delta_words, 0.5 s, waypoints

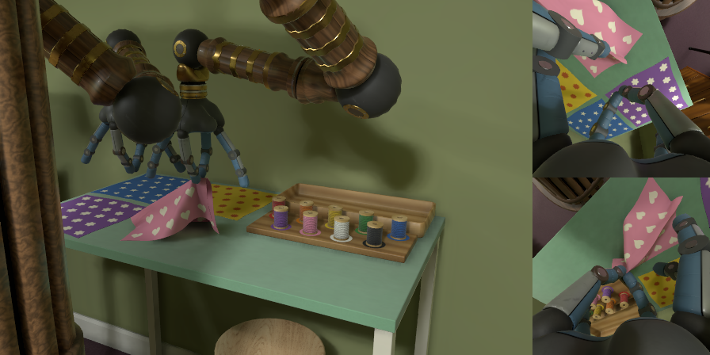R -158 302 1094, 0 100 0, 31 0 95, 0, tips 0 0 176, 116 0 177, 0 19 177, -116 0 177. L -328 301 1187, 0 100 0, -31 0 -95, 0, tips 0 7 178, 133 0 168, 0 -10 178, -134 0 167. Base. Camera 1232, 0 27 96, 100 0 0

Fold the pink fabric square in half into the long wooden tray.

R up 18 away 1 tipaway 0 open 1t500510493i500500500m500482490r500500500 L up 18 tipaway 0t500498498i499500500m500504498r502500501 B500500500
